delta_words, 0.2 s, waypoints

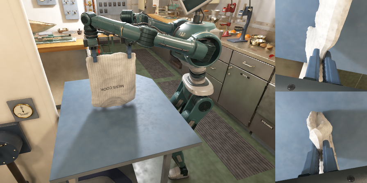R -50 330 933, 1 100 0, 29 0 -96, 8. L -234 332 879, 0 100 1, 28 1 -96, 8. Base. Camera 1490, 0 52 85, 100 0 0

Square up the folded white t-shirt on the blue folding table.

R right 3 up 14 away 2 tipaway 0 close 3 L right 4 up 14 away 1 tipaway 0 close 3 B500500500
